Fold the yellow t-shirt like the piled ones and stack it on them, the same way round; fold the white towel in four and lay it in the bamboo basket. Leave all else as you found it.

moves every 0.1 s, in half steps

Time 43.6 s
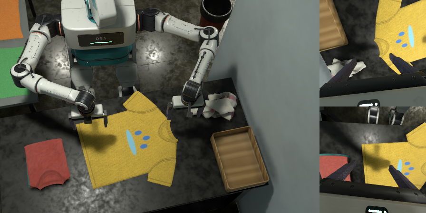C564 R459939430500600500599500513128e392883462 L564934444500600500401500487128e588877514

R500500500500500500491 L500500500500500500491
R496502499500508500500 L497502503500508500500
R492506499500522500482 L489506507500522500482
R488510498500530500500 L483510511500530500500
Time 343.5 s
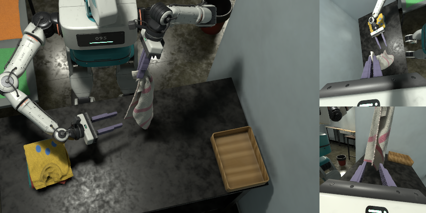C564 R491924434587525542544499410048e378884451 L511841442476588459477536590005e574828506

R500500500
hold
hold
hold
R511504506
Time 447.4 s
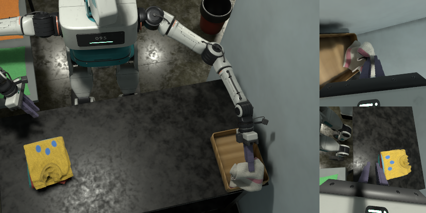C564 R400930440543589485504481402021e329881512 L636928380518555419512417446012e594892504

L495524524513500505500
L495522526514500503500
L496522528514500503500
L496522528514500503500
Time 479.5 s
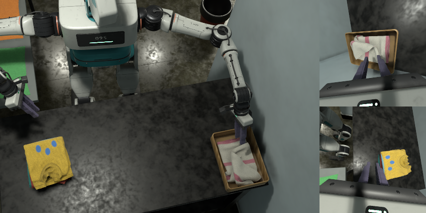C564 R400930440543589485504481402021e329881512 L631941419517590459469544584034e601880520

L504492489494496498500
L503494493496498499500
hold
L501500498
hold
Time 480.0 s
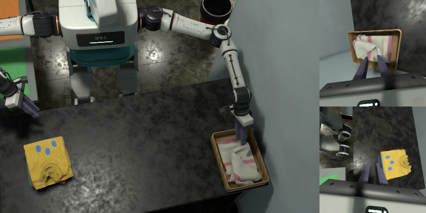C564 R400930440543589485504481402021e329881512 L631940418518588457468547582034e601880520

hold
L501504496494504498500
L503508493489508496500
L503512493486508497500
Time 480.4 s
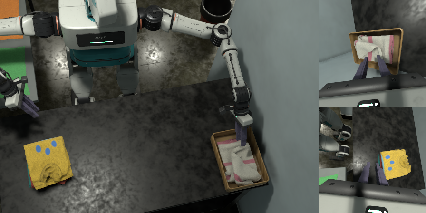C564 R400930440543589485504481402021e329881512 L632941417518586453471550581034e602881522

L503514493486510497500
L503516491486510497500
L502516490486510497500
L502516490488510498500
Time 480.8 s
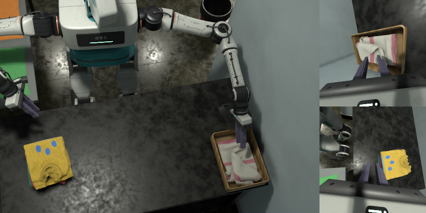C564 R400930440543589485504481402021e329881512 L632945415516580443478559577034e602882526

L504516489488510498500
L504518489486508497500
L503518491486508497500
L503516491488510498500
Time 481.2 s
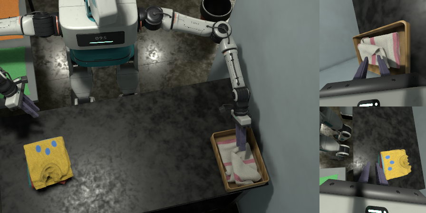C564 R400930440543589485504481402021e329881512 L633948413514574434485567572034e603884528

L504514489488510498500
L502514490488508498500
L501514492488508498500
L504512495
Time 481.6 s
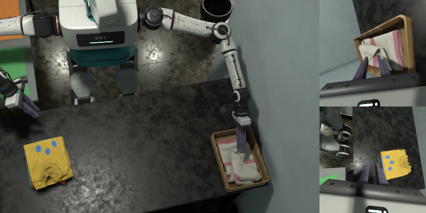C564 R400930440543589485504481402021e329881512 L633952410510567427491574567034e602886528

L504512495
hold
hold
hold
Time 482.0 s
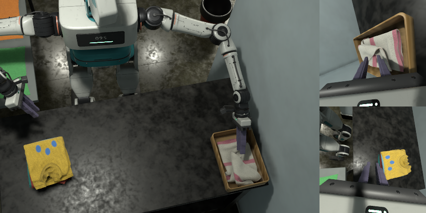C564 R400930440543589485504481402021e329881512 L634953410510567426491574566034e602887527

L504504495
L506508489502500501500
L505512487
L507510488502500501500
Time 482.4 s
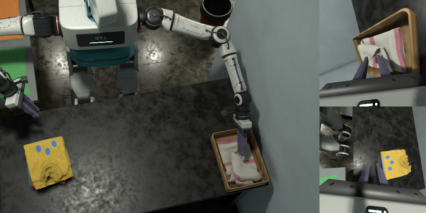C564 R400930440543589485504481402021e329881512 L635955408510568427491574567034e602888524

L507510488504500500500
L505510487
L505510487
L507510488502500501500
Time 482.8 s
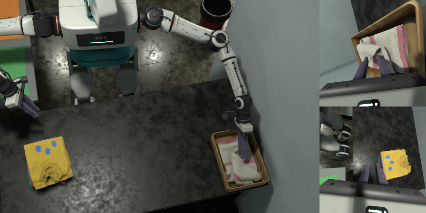C564 R400930440543589485504481402021e329881512 L636957405510569428491572568034e600890520

L505512487
L505512487502500501500
L505512487
L505510487503498499500
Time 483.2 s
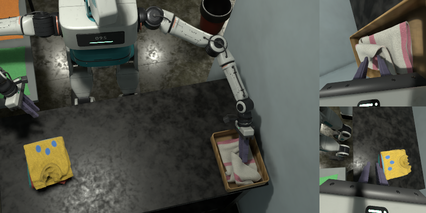C564 R400930440543589485504481402021e329881512 L637960402509570429491571570034e598892514

L506506485
L506502485
L506502485
L504502482498498499500
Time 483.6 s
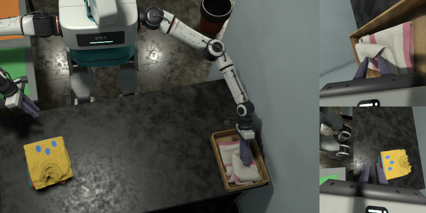C564 R400930440543589485504481402021e329881512 L639960399510571430490571570034e596894510

L504500482
L506500483498498499500
L506500483496496500500
L506500485496496500500
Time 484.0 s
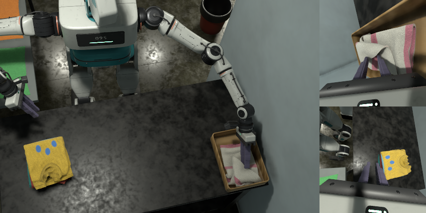C564 R400930440543589485504481402021e329881512 L640960395511569428489572568034e594895506

L507500486494496498500
L506498483494498498500
L506498483494496498500
L506496483494496500500
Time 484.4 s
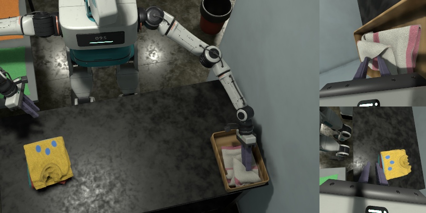C564 R400930440543589485504481402021e329881512 L641960392514566426488575565034e592897503

L506496485494496500500
L506498485494496498500
L506498485494496498500
L507496486494496498500
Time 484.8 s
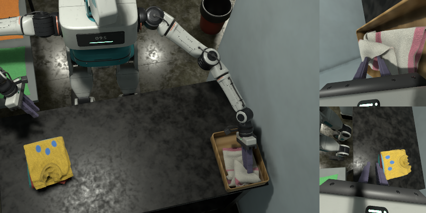C564 R400930440543589485504481402021e329881512 L642959388517562424487578561034e590898500

L505498491
hold
hold
L498498495498496499500
